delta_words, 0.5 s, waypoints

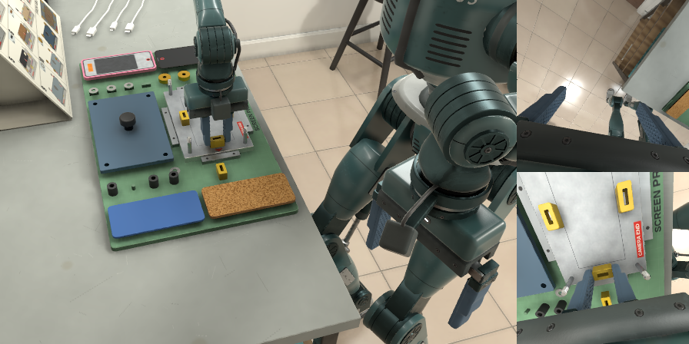R -54 796 914, 0 100 0, 95 0 30, 29. L 184 523 389, 0 100 0, -58 0 81, 110. Base. Camera 842, 2 70 72, 100 -3 0

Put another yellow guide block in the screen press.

R down 2 tipaway 0 open 15
